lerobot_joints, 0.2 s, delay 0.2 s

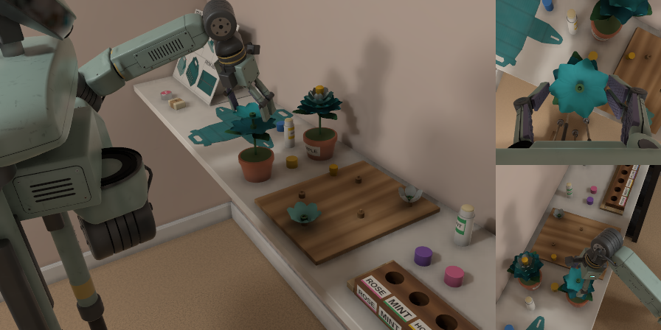R joints -105 106 63 110 78 96 -46, 563 338 192, 25 18 -95, 59 -81 0, 94. Torso joints 613. Camera 316 -689 633, 19 85 -49, 96 -26 -9
{"j1.pos": -105.5, "j2.pos": 106.2, "j3.pos": 62.9, "j4.pos": 110.1, "j5.pos": 77.8, "j6.pos": 95.9, "j7.pos": -46.3, "grip.pos": 79, "t1.pos": 613.4}

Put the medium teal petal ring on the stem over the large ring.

{"j1.pos": -106.0, "j2.pos": 104.7, "j3.pos": 64.8, "j4.pos": 112.4, "j5.pos": 79.5, "j6.pos": 94.3, "j7.pos": -47.6, "grip.pos": 77, "t1.pos": 613.4}
